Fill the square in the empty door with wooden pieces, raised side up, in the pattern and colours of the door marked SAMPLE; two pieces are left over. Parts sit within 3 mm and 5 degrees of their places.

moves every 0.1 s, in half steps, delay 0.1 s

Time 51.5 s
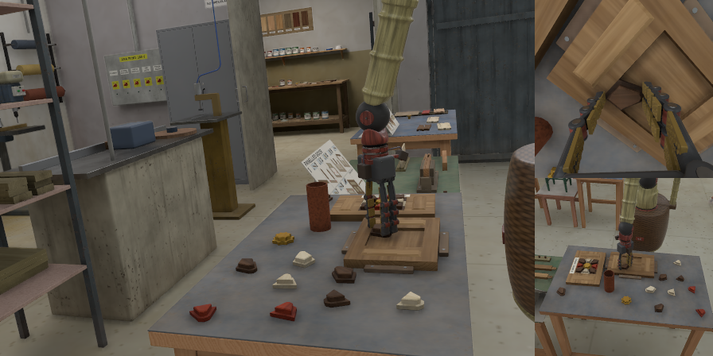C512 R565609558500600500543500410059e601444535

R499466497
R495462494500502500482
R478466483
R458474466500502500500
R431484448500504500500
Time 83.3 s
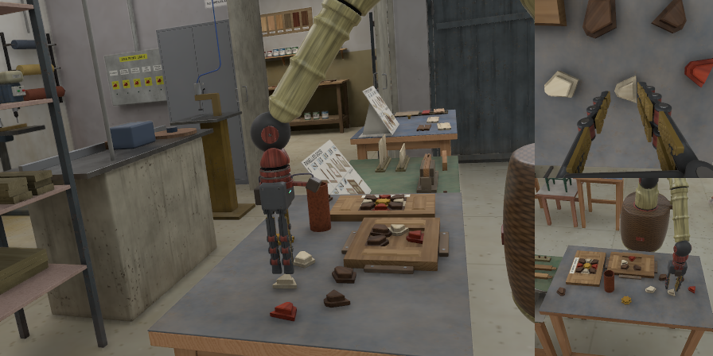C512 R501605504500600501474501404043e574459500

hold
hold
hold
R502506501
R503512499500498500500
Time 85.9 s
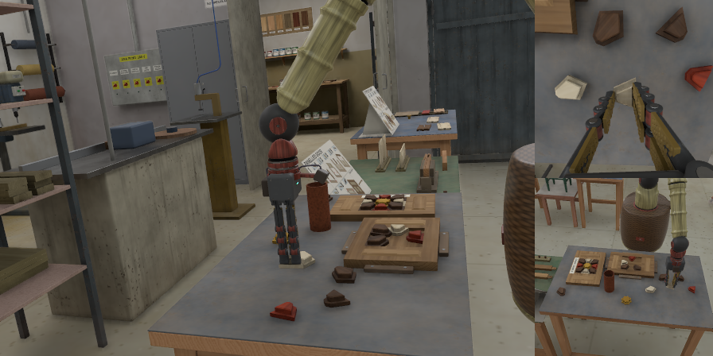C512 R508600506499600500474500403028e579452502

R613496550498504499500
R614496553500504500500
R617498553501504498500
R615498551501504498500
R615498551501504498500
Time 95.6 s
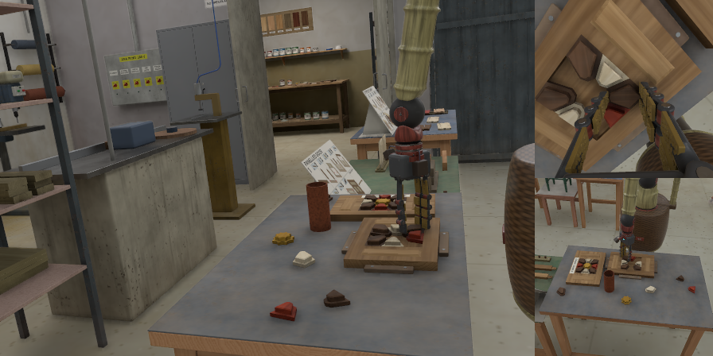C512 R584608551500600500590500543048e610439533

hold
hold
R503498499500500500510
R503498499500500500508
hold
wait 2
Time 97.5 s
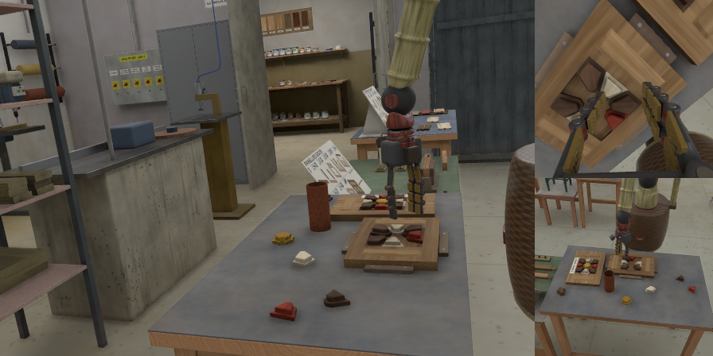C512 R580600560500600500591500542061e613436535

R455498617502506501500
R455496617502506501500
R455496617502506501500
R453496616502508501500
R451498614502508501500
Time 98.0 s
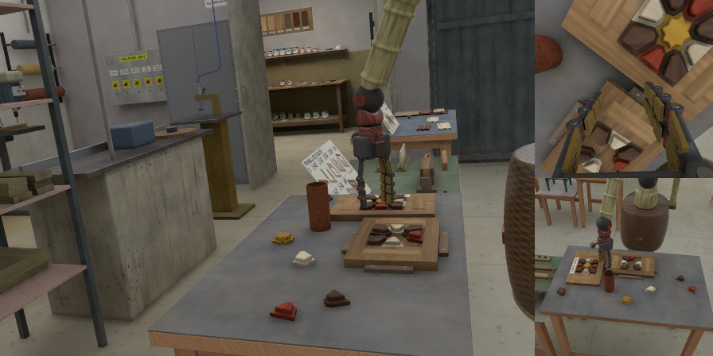C512 R569601587500600499593501537063e610445549

R451498614503506499500
R453498616503506499500
R453496616503506502500
R454496614503506502500
R454498614503506502500
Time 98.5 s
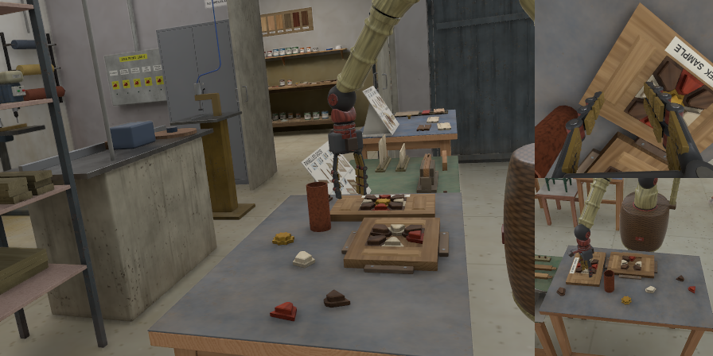C512 R555601620500600499595500530063e604458564

R452500613502508501500
R452504610502508501500
R454510607503506502500
R463514586503504502500
R475514562503504502500
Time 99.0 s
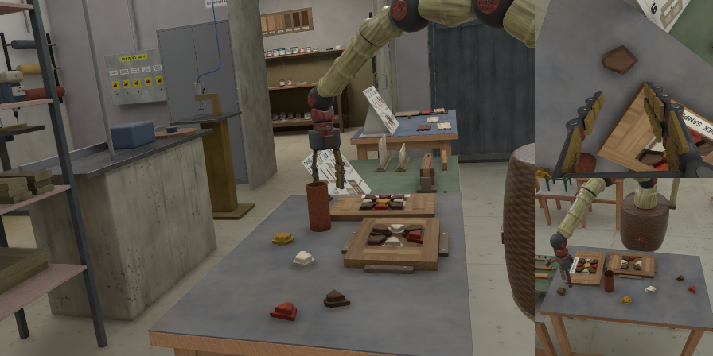C512 R542602650500600499597500525063e599481578

R486510534
R494504513
hold
R499496497
hold
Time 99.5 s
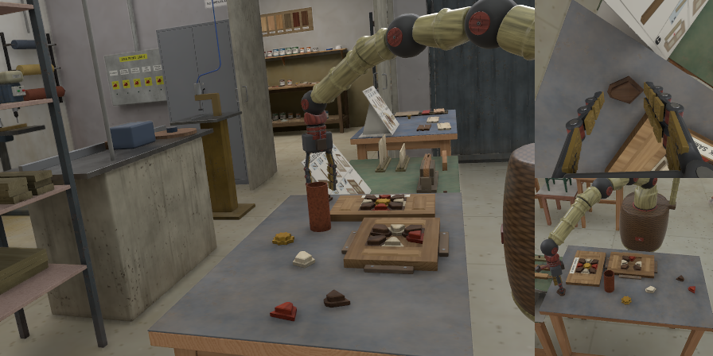C512 R538605659499600500597501523063e598493582

hold
hold
R502496497
R502494494
R503494492
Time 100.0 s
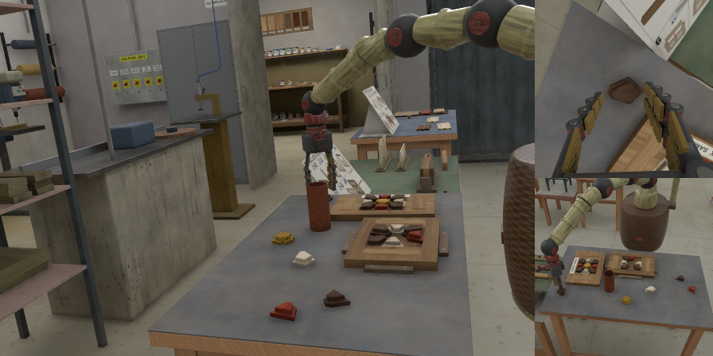C512 R538605660499600500597501523063e598494582

hold
hold
hold
R502504497501500498500
R502512494
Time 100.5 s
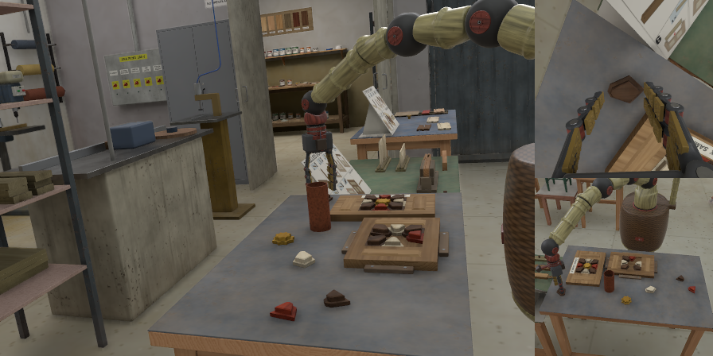C512 R538605659499600500597501523063e598493582

R502518494
R502518497500500500477
R502514497
R502510497
hold
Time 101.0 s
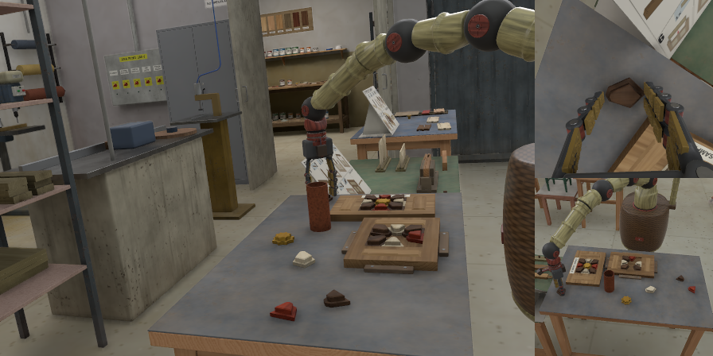C512 R538610659500600500597500523063e597497582

hold
hold
hold
hold
hold
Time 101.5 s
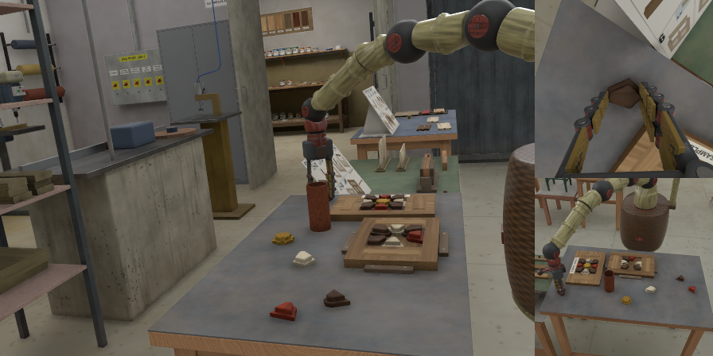C512 R538611659500600500597500523049e597497582

R502486497
R501474496
R503456492500502500500
R505446482500504500500
R513446460500512500500
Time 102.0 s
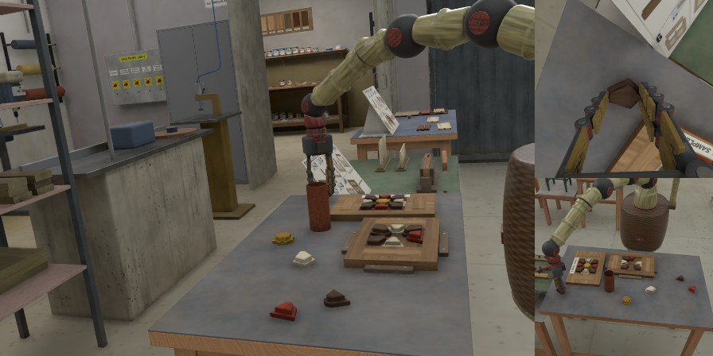C512 R539606658500600500598500522048e598494582

R522456433498520499500
R529470404498528499500
R534484383500534500500
R539494372498538499500
R540496370498540499500
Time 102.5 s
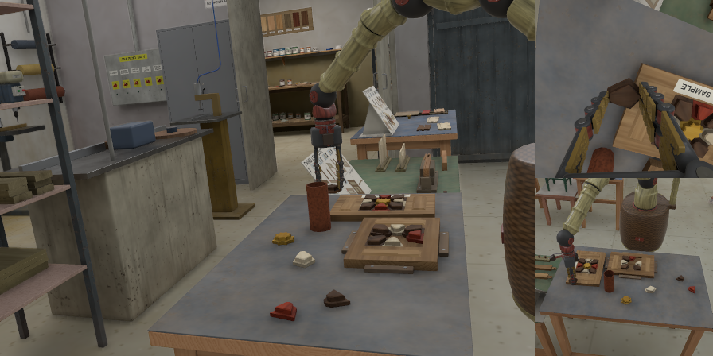C512 R545599637499600501600501500048e601470572

R540494370498540499500
R540496370498540499500
R540496370498538499500
R540496370498538499500
R538496369497540501500
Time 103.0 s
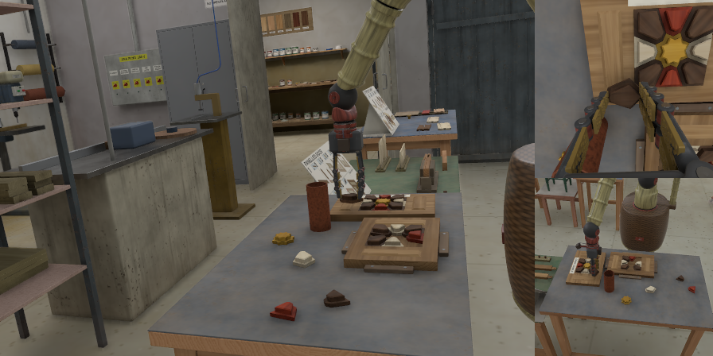C512 R555598604499600501594501465048e605452556

R537496371497540501500
R539496372498538499500
R539496372497538498500
R539496372497540501500
R539498372497540501500
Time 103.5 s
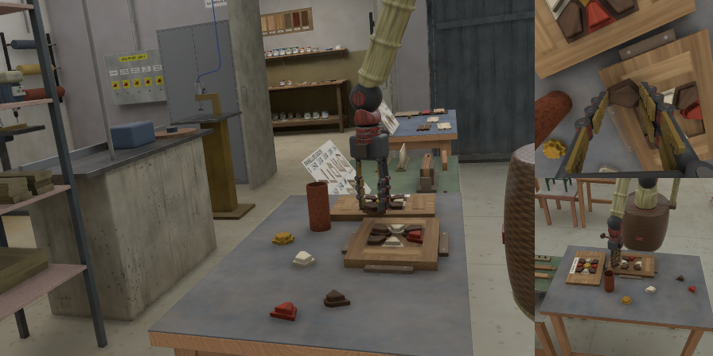C512 R565598571500600501576501435048e608440539

R539498372498538499500
R539500374498538499500
R535504384497536501500
R531512400497530501500
R523516431497522501500
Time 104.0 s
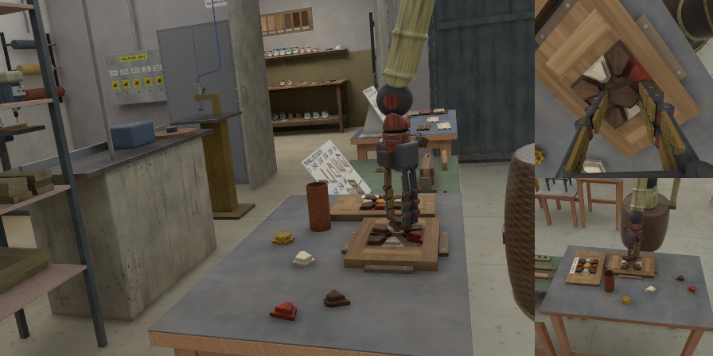C512 R575599539499600501550502413048e611434523

R513516460497514501500
R505514482
R503510495
hold
R502498501
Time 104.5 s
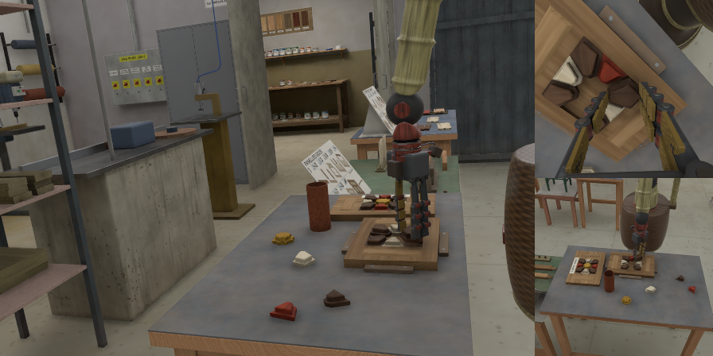C512 R577604532499600500542500409048e609435519

hold
hold
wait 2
R502498504
R501498506
hold
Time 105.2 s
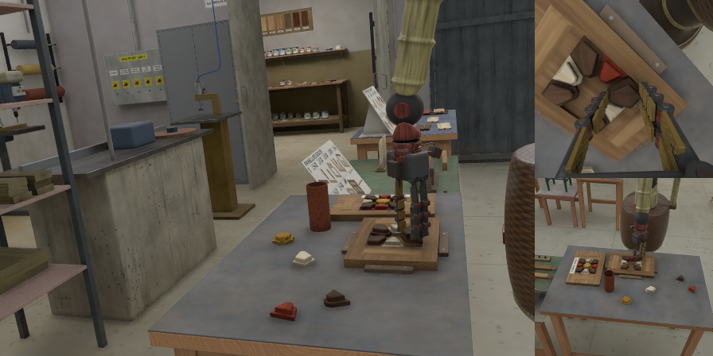C512 R577604532499600500543500410048e608435519

hold
hold
R504502498500500500504
R504506498
R504508501
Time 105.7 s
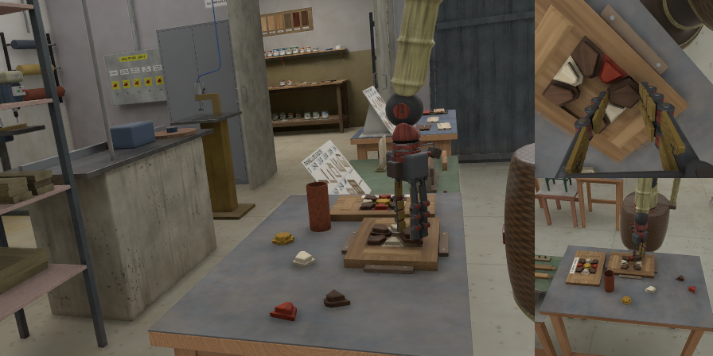C512 R577604532499600500543500410048e608436519

R502506501
R503506499
R503508499
R503510499
R503510499
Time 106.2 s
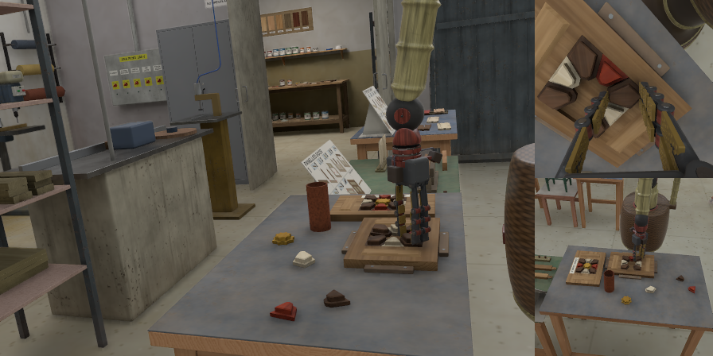C512 R577607532499600500543500410048e606438520

hold
Re486504510
hold
hold
R502498501500500500510
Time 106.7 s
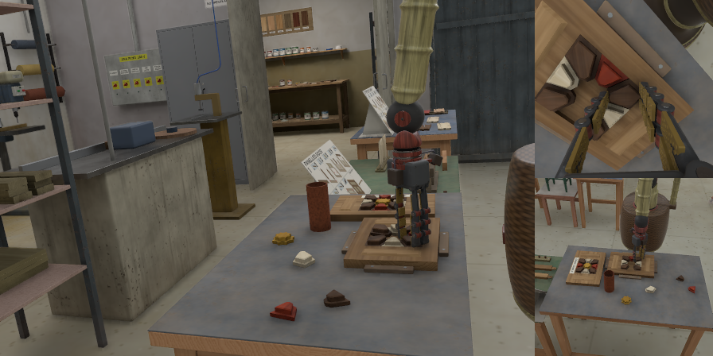C512 R577608532499600500542500409048e605439520

R502498501500500500508
hold
hold
hold
hold
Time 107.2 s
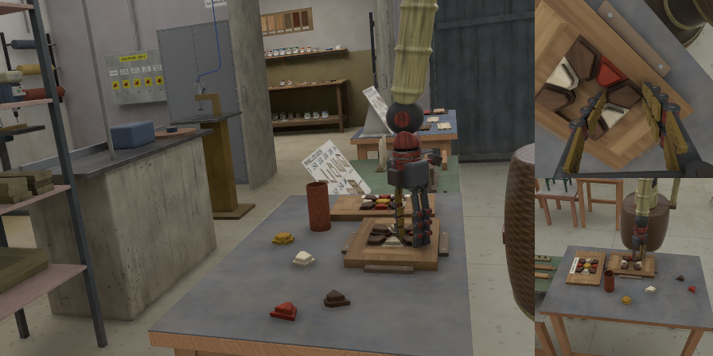C512 R577608532500600500542500409057e605439520

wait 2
R504490501
R503480499
R500470500
R496466495500502500486
R482468483500508500500
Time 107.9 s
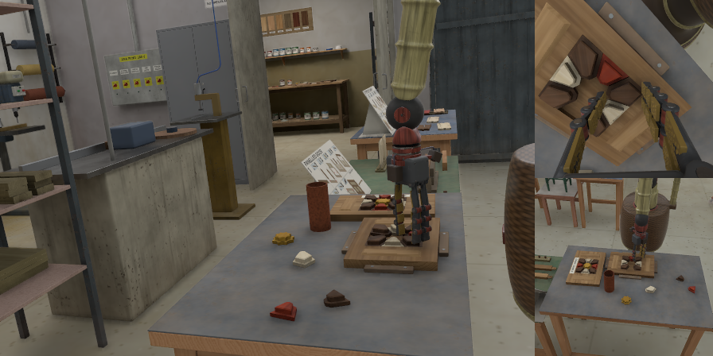C512 R577605532499600500542501409056e607436519

R461474469500516500500
R439486451498524499500
R421494439498528499500
R412498430499532502500
R410498427499534502500
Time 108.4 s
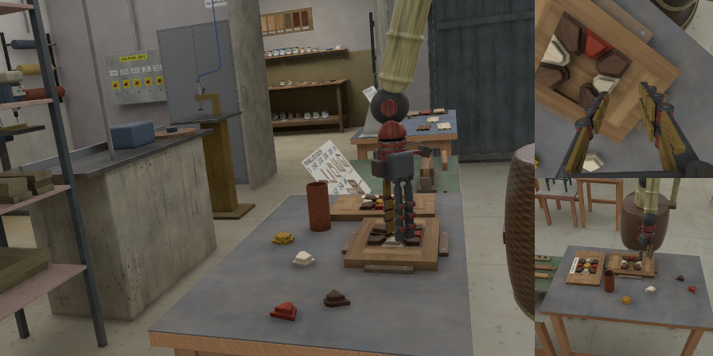C512 R565600522500600501528500404044e604435511

R412498426499536502500
R410496427499536502500
R409496428498534503500
R407498427496534502500
R407498427497536501500
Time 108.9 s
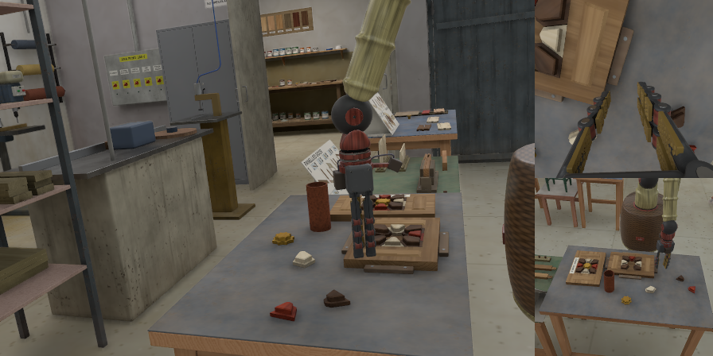C512 R541600503500600501497501400042e593440500

R407498427499536502500
R409498428499534502500
R411500428499534502500
R413504429499534502500
R415508433498532503500
